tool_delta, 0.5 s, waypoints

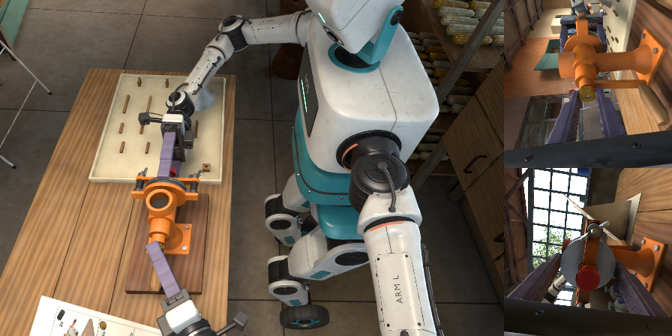R -147 676 441, 0 0 -100, 0 100 0, 88. L -146 675 284, -51 4 86, 9 100 1, 27. Base. Camera 835, 5 80 60, 100 -6 0

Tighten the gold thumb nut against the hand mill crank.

R500500500500500500490 L500500500539501568473
